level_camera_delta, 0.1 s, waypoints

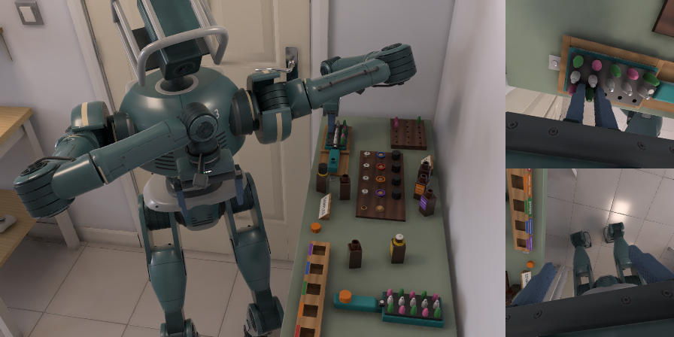R -141 710 799, 0 100 0, -97 0 -23, 110. L 189 904 1363, 0 100 1, -21 1 -98, 15. Base. Camera 952, -5 61 79, 100 7 0

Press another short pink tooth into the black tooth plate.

R500500500 L502482499500501500500 B500501500
